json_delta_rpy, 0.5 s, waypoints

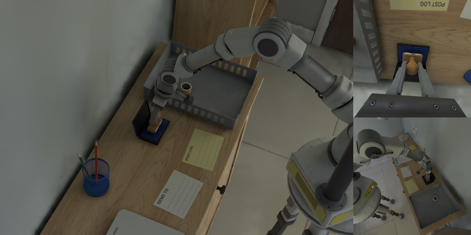R 455 440 874, 12 12 -98, -71 71 0, 29. Camera -642 965 2391, 55 -30 -78, -39 -92 9

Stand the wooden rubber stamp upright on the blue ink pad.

{"arm": {"position": {"x": 0.2, "y": 0.4, "z": -10.5}, "rotation": {"roll": 0.2, "pitch": -0.1, "yaw": -0.3}, "grip": 0.00}}
